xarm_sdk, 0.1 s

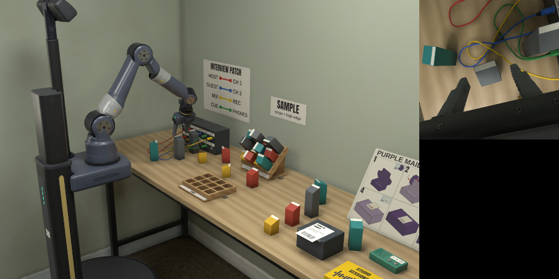R 521 37 152, 0 39 -92, 100 1 0, 68. Base. Camera -782 -1911 884, 58 75 -31, 79 -61 -1
arm.set_servo_cartesian([521.0, 37.4, 151.9, 179.7, -22.8, 90.6])
arm.set_gripper_position(522)
base.move(0.0, 0.0, 0.0)

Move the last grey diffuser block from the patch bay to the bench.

arm.set_servo_cartesian([532.1, 54.2, 182.6, 179.5, -18.8, 84.7])
base.move(-0.1, 0.0, 0.0)
